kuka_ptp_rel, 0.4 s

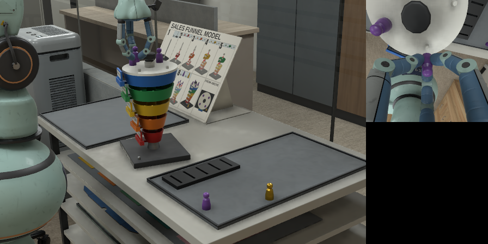R joints -5 -9 126 -3 56 111, 308 15 1081, 0 -4 -100, -26 -97 4, 10, tips 0 -13 145, 12 7 145, -11 7 145. Torso joints 275. Base. Camera -327 -1188 1389, 51 79 -34, 83 -55 -3

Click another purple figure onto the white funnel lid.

PTP_REL {A1 0.71, A2 1.83, A3 0.23, A4 1.16, A5 -2.45, A6 -1.33}
GRIP(22.6)
